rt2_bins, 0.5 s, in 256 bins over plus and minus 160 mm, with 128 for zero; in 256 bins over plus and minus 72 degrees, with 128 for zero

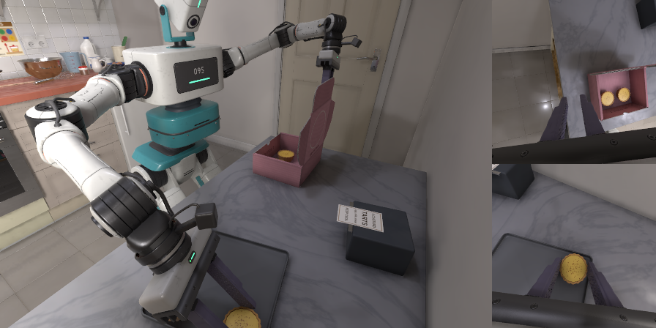R 680 -463 830, 53 23 -82, 40 -92 0, 55. L 510 278 986, 10 -25 -96, 7 -96 26, 27. Base. Camera 811 -626 1242, -52 70 -50, 81 59 -1

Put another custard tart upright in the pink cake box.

0 118 142 164 128 128 128 146 128 128 128 128 128 128 202 128 128 128
